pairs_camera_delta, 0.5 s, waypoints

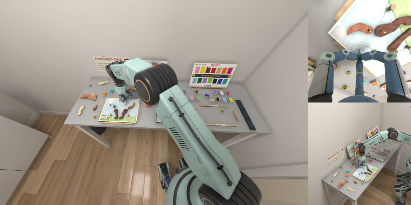R -208 -29 768, 0 58 81, -95 24 -17, 14, tips 0 -15 133, 13 7 133, -13 7 133. Base. Camera 665, 0 -58 -81

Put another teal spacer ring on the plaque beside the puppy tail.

position x=-1 y=+6 z=+10 rotation rx=+0.1 ry=-0.2 rz=+0.2 grip=-14 thumb thumb_x=+0 thumb_y=+2 thumb_z=+0 index index_x=-2 index_y=-2 index_z=-1 middle middle_x=+4 middle_y=-2 middle_z=-2
